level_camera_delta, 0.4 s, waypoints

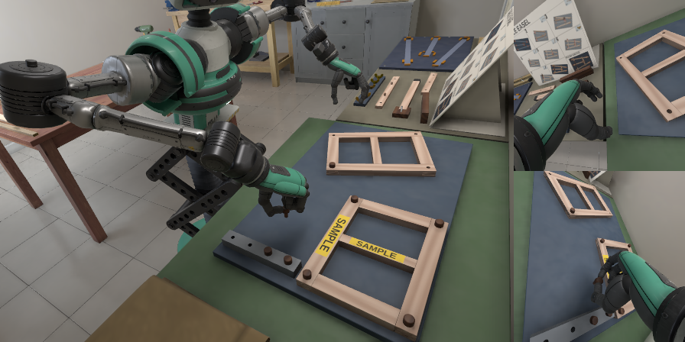R 3 437 478, -1 100 -1, 95 1 32, 4, tips 18 33 106, 18 59 109, 7 45 63, -10 41 56, -22 41 51. L 242 427 972, -3 98 -18, -98 1 21, 64, tips 15 -7 124, 24 -86 125, 7 -86 125, -10 -41 66, -21 -39 60. Base. Camera 519, -8 56 82, 99 13 0

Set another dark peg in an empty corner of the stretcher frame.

R599501544501500500496t500505497i502492495m500500500r500501499l500500500 L499499500500499500499t501501500i500500500m500500500r500500500l500500499 B500500500
